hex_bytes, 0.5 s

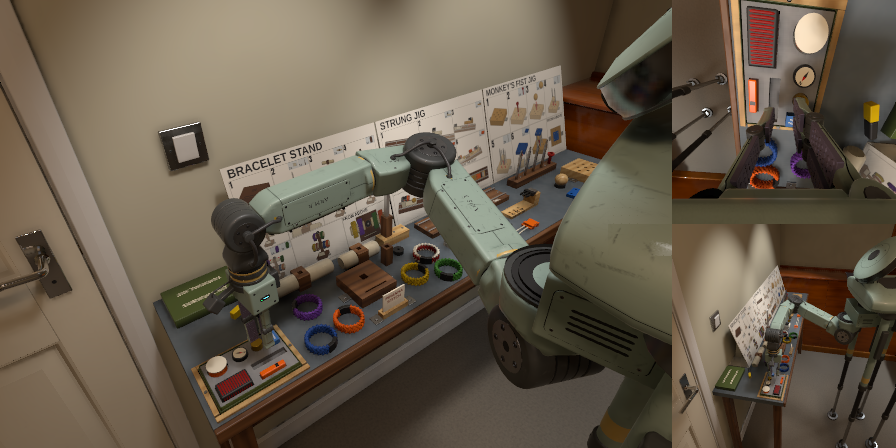R -170 589 544, 1 100 0, -65 0 76, 24. Base. Camera 1474, -3 54 84, 100 5 0

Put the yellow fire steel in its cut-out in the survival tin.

701DA08107F4811523CDA800800800
